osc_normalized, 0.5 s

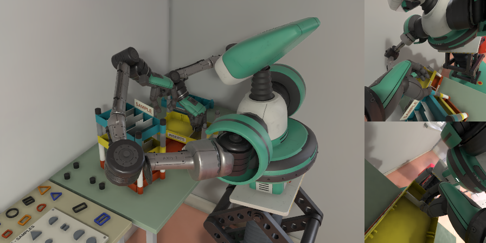R 320 -123 158, -6 5 -100, -99 -10 5, 0, tips 15 38 125, 24 55 125, 6 52 125, -10 43 56, -22 41 51. L 342 91 349, -3 -9 -100, 61 79 -9, 24, tips 15 -28 124, 24 -66 125, 6 -66 125, -10 -40 66, -21 -40 59. Base. Camera -197 1023 978, 38 -75 -53, -88 -47 3

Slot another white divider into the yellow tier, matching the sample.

[0.002, 0.000, 0.049, 0.000, 0.000, 0.000, 0.68, -0.004, -0.064, 0.002, -0.001, 0.062, -0.003, -0.003, 0.072, 0.002, 0.002, -0.008, 0.023, -0.003, -0.006, 0.016, 0.000, 0.000, 0.000, 0.000, 0.000, 0.000, 0.51, 0.000, 0.000, 0.000, 0.000, 0.000, 0.000, 0.000, 0.000, 0.000, 0.000, 0.000, 0.000, 0.000, 0.000, 0.000, 0.000, 0.000, 0.000]
